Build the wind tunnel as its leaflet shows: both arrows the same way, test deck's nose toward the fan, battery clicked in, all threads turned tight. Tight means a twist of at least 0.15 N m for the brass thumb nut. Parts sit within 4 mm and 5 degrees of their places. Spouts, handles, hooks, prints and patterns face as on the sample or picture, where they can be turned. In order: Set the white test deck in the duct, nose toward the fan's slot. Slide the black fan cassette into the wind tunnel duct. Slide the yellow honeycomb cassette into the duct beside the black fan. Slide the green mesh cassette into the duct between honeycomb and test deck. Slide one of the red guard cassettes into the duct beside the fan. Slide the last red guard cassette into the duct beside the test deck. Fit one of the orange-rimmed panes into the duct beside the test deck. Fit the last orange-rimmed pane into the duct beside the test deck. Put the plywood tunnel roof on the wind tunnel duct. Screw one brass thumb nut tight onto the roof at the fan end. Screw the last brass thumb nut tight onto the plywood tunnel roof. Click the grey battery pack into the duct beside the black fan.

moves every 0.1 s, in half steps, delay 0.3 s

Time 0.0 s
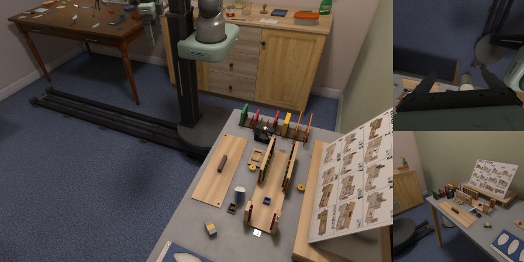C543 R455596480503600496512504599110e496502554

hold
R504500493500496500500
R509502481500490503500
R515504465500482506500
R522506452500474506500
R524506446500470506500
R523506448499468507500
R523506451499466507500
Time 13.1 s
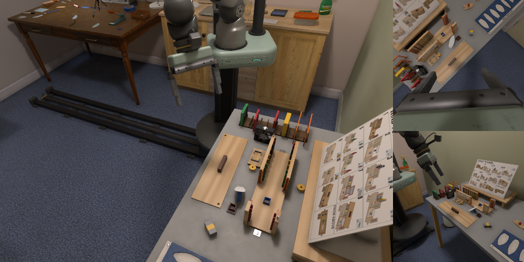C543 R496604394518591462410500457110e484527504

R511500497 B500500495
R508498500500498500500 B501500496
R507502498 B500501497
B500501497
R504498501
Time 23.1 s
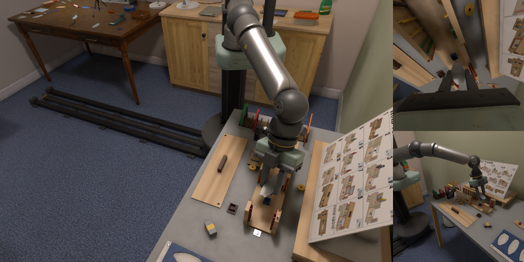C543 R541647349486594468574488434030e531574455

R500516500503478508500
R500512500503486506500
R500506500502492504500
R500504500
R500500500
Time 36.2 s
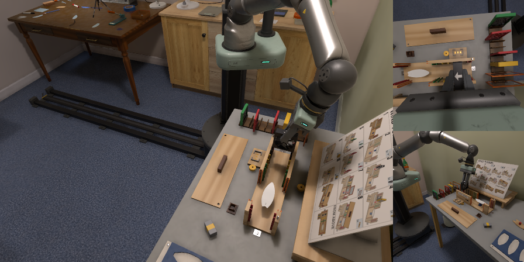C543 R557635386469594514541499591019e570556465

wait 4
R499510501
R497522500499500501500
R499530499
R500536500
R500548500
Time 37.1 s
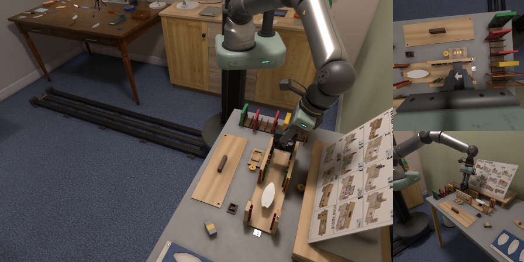C543 R557637387469594514541500591019e570556465

R500554500
R500546500
R500534500
R500524500
R500518500
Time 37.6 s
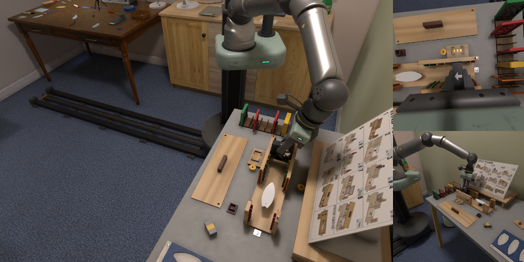C543 R557649386468594514541500591019e571561463

hold
R500502500
hold
hold
R500500500
hold
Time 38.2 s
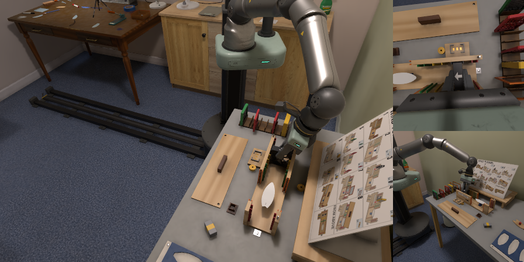C543 R557654386468594514541500591019e571565462

hold
hold
R500500500500500500517
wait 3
R500494500
R500478500
R500462500500496500500
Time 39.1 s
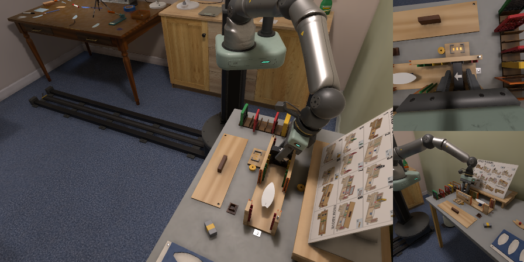C543 R557654386468594514541500591036e571564462

R500456503501486501500
R503458508501476501500
R507468517501470501500
R508478524501466501493
R509486529499464501500
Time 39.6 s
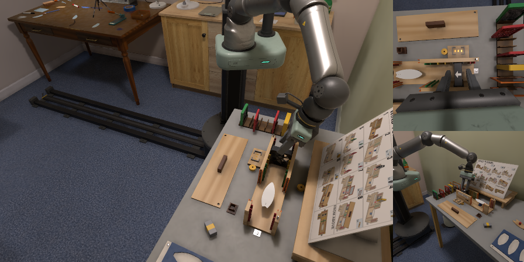C543 R557645387467594512534500594036e571560464

R512490535499466501500
R513496536501466501500
R513500536501466501500
R515500535499466501500
R513498533499464501500
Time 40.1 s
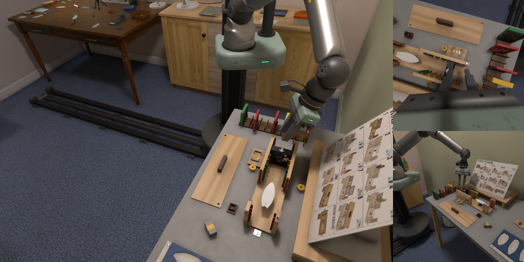C543 R559640395464593500502500600029e575545473

R512500532501464501500
R512500532501466501500
R514500532499466501500
R514498532499466501500
R514498532499466501500
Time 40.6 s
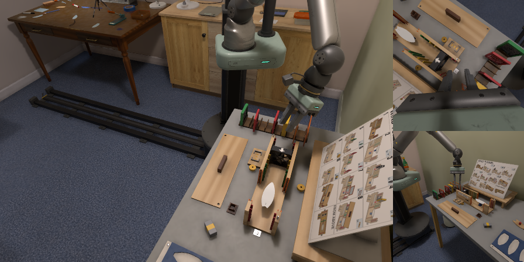C543 R563641405465593487465500594029e576532485

R513500533499466501500
R513500536500466500500
R516500539500466500500
R518502546499466501500
R520504550499466501500
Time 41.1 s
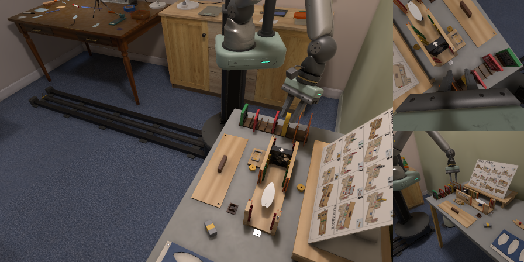C543 R567640413470592475438501579029e576525492

R518504546499466501500
R516506536500468500500
R513508525500474500500
R506510514500480500500
R503508508500488500500
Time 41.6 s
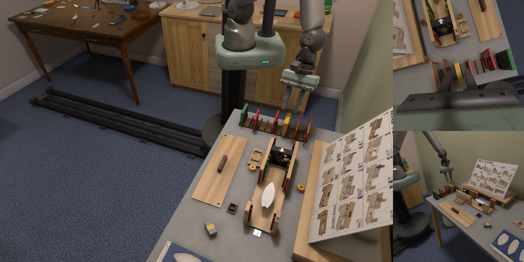C543 R572641426479591466416501554029e575518502

R500506503500494500500
R500504500
hold
hold
hold
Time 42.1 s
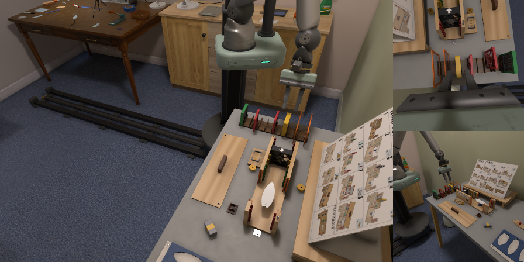C543 R573643429484591463409501541029e574517504

hold
R497518492
R492534485500500503500
R492540482
R495534485
R494530486
R495522490
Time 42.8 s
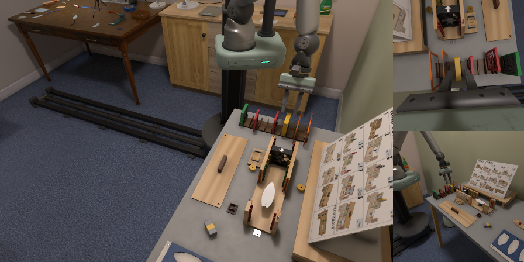C543 R572647427483591463409500542029e577520500

R498512496
hold
R500500500
R500500500500500500481
hold
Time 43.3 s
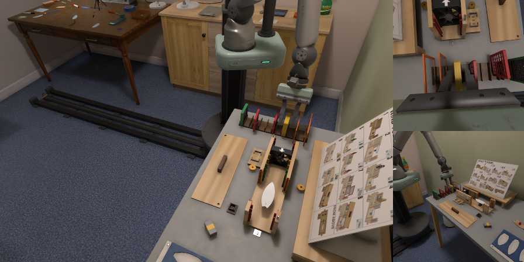C543 R571654424483591463409499542029e580525495

hold
hold
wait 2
R500480500
R500458500
R500438500
